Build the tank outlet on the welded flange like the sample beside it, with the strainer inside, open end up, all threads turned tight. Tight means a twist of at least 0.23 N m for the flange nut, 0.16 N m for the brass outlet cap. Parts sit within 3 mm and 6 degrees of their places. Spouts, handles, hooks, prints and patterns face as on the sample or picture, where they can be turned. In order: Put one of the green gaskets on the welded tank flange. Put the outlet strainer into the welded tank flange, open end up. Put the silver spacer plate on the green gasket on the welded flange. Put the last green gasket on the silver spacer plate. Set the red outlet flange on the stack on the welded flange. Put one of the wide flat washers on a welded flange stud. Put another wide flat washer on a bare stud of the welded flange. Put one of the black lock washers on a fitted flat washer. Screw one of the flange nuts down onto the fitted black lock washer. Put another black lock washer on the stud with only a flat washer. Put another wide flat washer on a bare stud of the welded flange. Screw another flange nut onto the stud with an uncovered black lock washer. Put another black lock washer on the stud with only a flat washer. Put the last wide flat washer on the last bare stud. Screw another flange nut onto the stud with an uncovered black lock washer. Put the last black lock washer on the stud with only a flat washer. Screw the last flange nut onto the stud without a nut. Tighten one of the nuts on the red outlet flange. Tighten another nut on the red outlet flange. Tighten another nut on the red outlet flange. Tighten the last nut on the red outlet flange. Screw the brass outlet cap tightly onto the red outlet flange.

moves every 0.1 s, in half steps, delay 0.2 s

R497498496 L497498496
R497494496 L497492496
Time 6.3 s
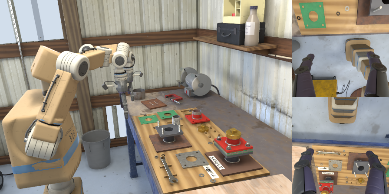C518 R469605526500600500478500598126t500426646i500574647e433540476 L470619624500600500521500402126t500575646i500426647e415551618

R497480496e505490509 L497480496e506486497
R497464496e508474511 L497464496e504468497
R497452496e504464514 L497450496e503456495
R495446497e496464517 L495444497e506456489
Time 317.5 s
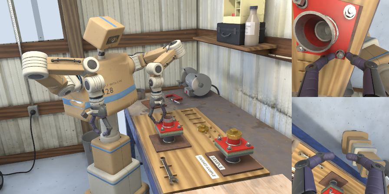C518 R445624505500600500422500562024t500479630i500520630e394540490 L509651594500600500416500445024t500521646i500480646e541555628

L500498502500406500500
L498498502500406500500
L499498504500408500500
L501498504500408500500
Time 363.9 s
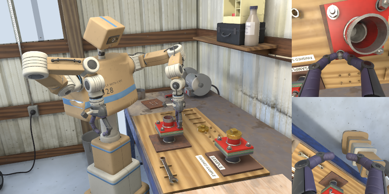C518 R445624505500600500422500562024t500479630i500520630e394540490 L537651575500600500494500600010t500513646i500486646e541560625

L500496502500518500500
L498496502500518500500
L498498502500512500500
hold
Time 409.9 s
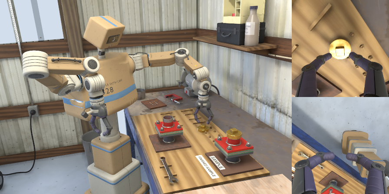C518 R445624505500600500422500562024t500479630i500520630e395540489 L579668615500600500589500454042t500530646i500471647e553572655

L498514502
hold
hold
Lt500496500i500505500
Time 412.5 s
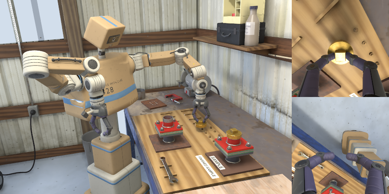C518 R445624505500600500422500562024t500479630i500520630e394540489 L571659611501600500593499464019t500518645i500482646e553567657

L410418455500470502500e481434464
L410418455500470502500e476434461
L410420455500468502500e469434456
L408424453500468502500e462432451
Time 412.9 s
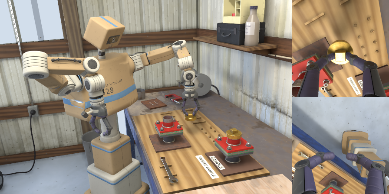C518 R445624505500600500422500562024t500479630i500520630e394540490 L553643601501600500599499485019t500519645i500482646e549554651

L406434451500470502500e460444447
L406450451500470502500e463464443
L413474456500474502500e463474443
L426494462500478502500e468482448
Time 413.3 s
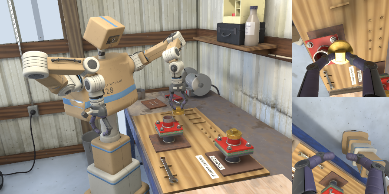C518 R445624505500600500422500562024t500479630i500520630e394540490 L534630590501600500600499508019t500519645i500482646e542542641

L452512479500486502500e482500462
L478520491
L494514501498498500500
hold
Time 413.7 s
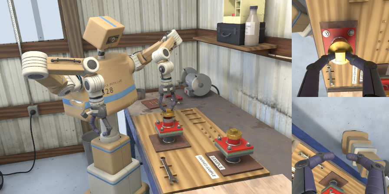C518 R444624505500600500422500562024t500479630i500520630e395540490 L523632584501600501598499519019t500519645i500482646e537541632

hold
hold
L498496502
L498496502
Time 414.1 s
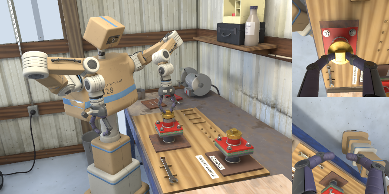C518 R445624505500600500422500562024t500479630i500520630e394540490 L523632584501600500598499519019t500519645i500482646e538541633

hold
L501498504
hold
L499496504
hold
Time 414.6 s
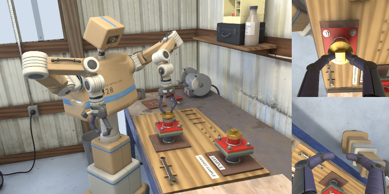C518 R445624505500600500422500562024t500479630i500520630e394540490 L523633584501600500598499519019t500519645i500482646e538542633

hold
L499498504500500502500
L499500504
L499504504
L498506502
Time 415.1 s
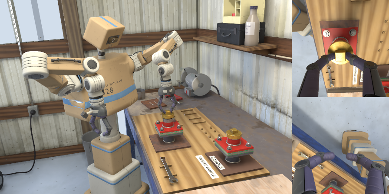C518 R445624505500600500422500562024t500479630i500520630e394540490 L523633585500600500598500519019t500519645i500482646e538542633

L498508502
L500506502
L499504504
L499502504
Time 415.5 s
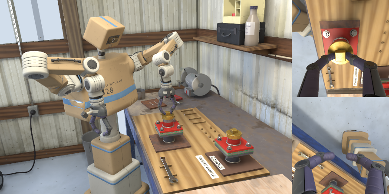C518 R445624505500600500422500562024t500479630i500520630e394540490 L523635584500600501598500519019t500519645i500482646e538543632

L499500504
hold
hold
L499496504500508500500
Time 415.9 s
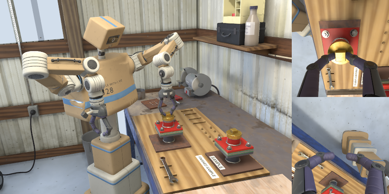C518 R445624505500600500422500562024t500479630i500520630e394540490 L523636584500600500598500519019t500519645i500483646e539544632

L498496502500544500500
L498498502500584500500
L498498502500602500500
L498498502500606500500
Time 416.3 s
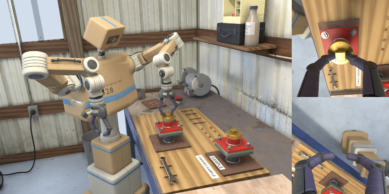C518 R445624505500600500422500562024t500479630i500520630e394540490 L523636584500600501600500497019t500519645i500483646e538543632

L496498503500606500500
L496498503500598500500
L496498503500564500500
hold
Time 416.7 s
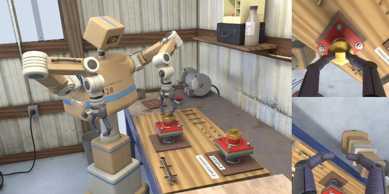C518 R445624505500600500422500562024t500479630i500520630e394540490 L523636584500600501569500428019t500519645i500483646e537541631

hold
hold
L498496502500500500500
hold
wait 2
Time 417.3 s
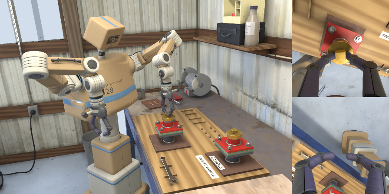C518 R445624505500600500422500562024t500479630i500520630e394540490 L523636584501600501554501416019t500519645i500483646e536541631

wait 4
L498498502t500483493i500524490
Lt500495498i500508498
Lt500501500i500499500
Lt500503500i500497500
Lt500503500i500497500
hold
hold
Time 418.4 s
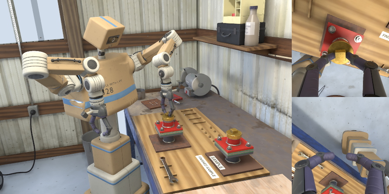C518 R445624505500600500422500562024t500479630i500520630e394540490 L523636584501600501554500416025t500521645i500480646e536541631

Li500498500
L496498501
L476496491
L463496481
L478496477i500499500
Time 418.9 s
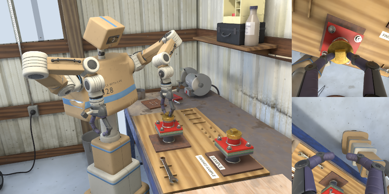C518 R445624505500600500422500562024t500479630i500520630e394540490 L522636584501600501554500416028t500523645i500478646e535541630

L510496486t500501500i500499500
L551498519i500499500
L570498548i500499500
L546500562t500501501
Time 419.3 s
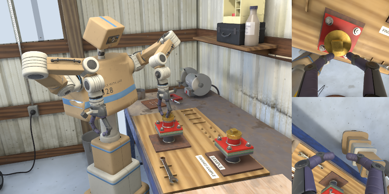C518 R444624505501600500422500562024t500479630i500520630e395540490 L520636580501600501554501416030t500523645i500477646e535541628

L493500546i500505499
L441498501i500502500
L423496461e467496442
L451498444t500498499e470502446
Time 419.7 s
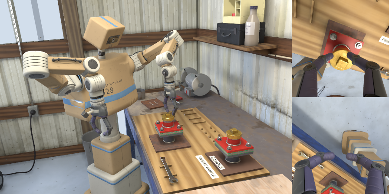C518 R445624505500600500422500562024t500479630i500520630e394540490 L525636589500600500554500416032t500524646i500476646e538541634

L502500461t500495499e485506470
L553498504
L575498544i500499500
L541500559i500501500
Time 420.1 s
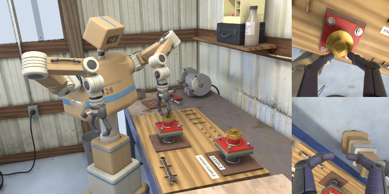C518 R444624504501600501422500562024t500479630i500520630e395540490 L520636580501600501554501416031t500525646i500477647e535541629

L490500544i500505499
L441498499t500501500
L423496461i500501500
L449498445t500497499
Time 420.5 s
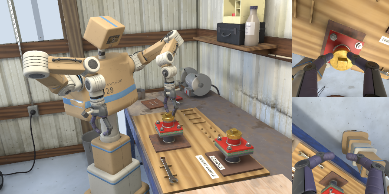C518 R445624505500600500422500562024t500479630i500520630e394540489 L525636589501600501554500416032t500524646i500476647e538540634

L502498459t500494499
L555498504t500498500e511502517
L575500545e528498551
L541500559
